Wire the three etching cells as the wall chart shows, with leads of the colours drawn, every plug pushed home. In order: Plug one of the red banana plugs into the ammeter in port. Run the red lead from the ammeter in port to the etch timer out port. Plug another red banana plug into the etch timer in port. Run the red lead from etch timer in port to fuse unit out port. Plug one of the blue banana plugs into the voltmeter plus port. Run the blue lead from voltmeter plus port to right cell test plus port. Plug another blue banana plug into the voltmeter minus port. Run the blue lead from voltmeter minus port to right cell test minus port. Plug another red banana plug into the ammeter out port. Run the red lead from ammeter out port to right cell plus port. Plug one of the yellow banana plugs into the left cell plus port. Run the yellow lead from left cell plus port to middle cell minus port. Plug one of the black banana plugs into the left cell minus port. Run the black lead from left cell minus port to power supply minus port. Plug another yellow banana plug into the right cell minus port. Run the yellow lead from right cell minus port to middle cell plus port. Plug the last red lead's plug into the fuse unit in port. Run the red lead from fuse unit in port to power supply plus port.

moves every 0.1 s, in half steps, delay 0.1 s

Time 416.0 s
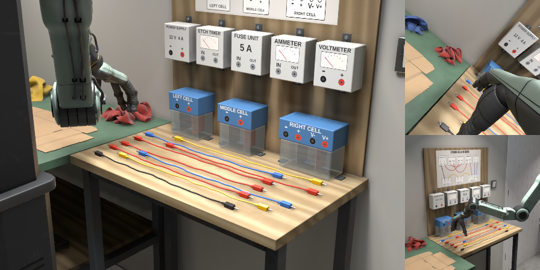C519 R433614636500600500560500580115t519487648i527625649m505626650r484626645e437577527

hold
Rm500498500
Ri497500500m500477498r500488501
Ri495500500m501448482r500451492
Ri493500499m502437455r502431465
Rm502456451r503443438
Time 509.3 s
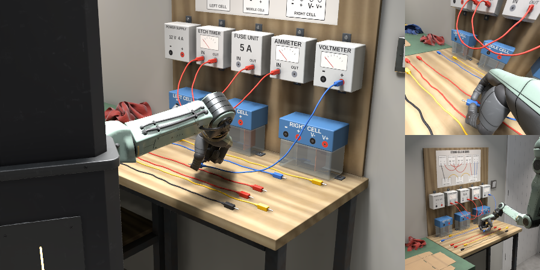C519 R501638592466593516543501590000t521542628i524568631m508553580r487549572e440591507

R558448478492548503500m500501497r500501497
R560458478492552503500
R561468476492552503500
R561472476492552501500r500501498
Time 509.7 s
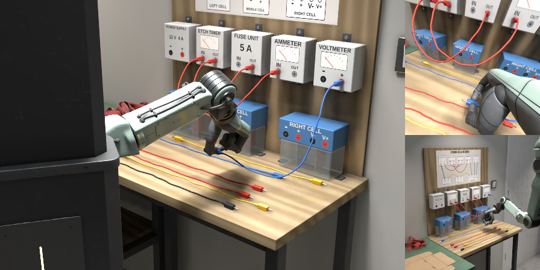C519 R514628588470593522573507568000t521542628i524568631m508554576r487551569e440591507

R559478476494552499500
R556486477494552499500
R556490477494554499500
R557492475496554500500
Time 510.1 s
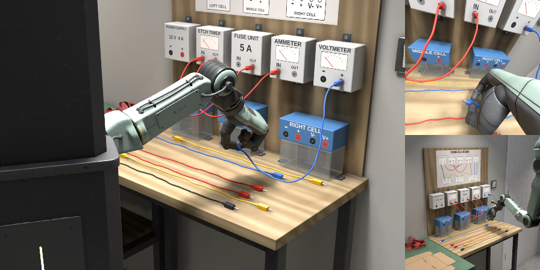C519 R526624583478593528592510539000t522542628i524568631m508554576r487551567e442591508

R557496473498552498500
R555498473498552496500
R555498475498554496500
R558498478499554494500
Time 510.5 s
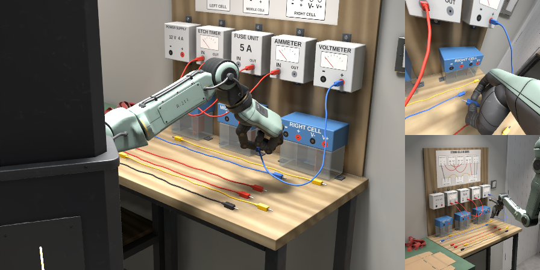C519 R540622577493594534599510494000t522542628i524568631m508554576r487551567e444590510

R564500482499552492500
R570502487501552490500
R573502493501552490500
R574502499501550490500
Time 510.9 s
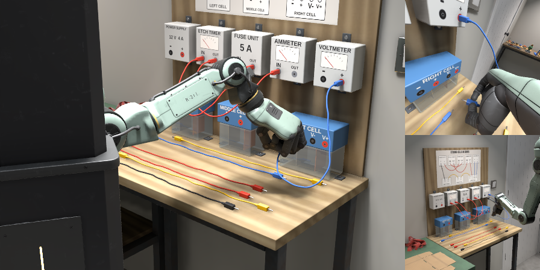C519 R556622573512593534589505455000t522542628i524568631m508554576r487551567e450588515

R574500507501544492500
R569500517501536494500
R556500522501526494500
R538502522498514496500
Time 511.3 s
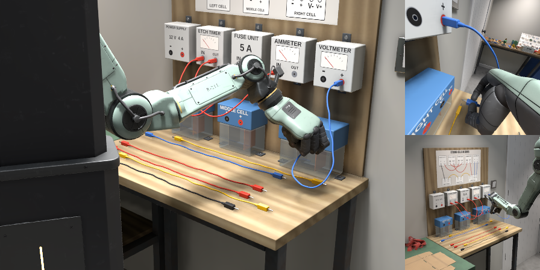C519 R572622575527592529572502430000t522542628i524568631m508554576r487551567e462581525

R521500516
R507498507500500500500
hold
hold
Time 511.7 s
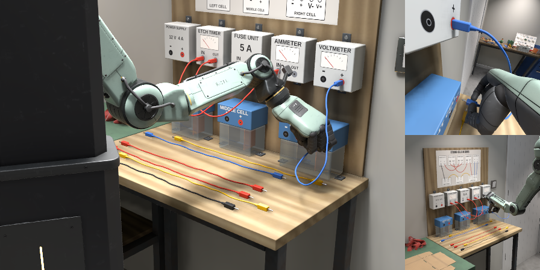C519 R576622578528592528569501427000t522542628i524568631m508554576r487551567e467577530

hold
hold
hold
hold
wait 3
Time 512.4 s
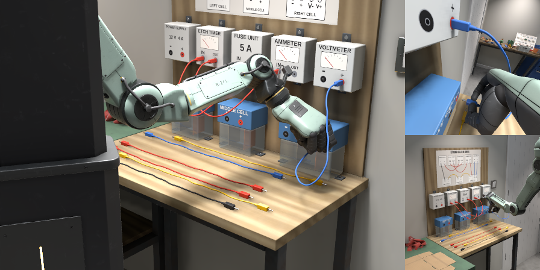C519 R576622577528592528569501428000t522542628i524568631m508554576r487551567e467577529

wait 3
R500500502
R502500504500496500500
R505498507498492500500
R507498507498494500500t504517492
R505498507
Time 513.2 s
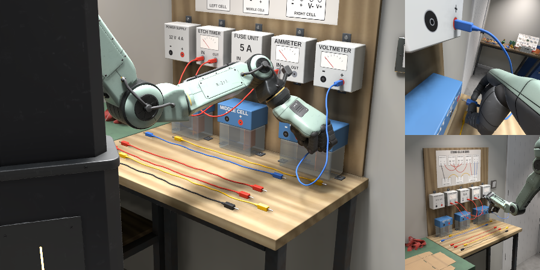C519 R577622578528592528571500430000t522542628i524568631m508554576r487551567e468577529

R505500507
R505498507
R505498507
R504500504
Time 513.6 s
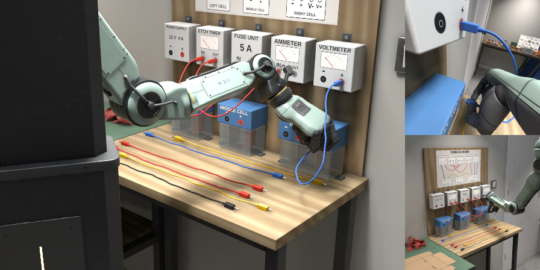C519 R578622580527592528572500430000t523542629i524568631m508554576r487551567e469576531

R504500504
R505498507
R507498507
R507500509
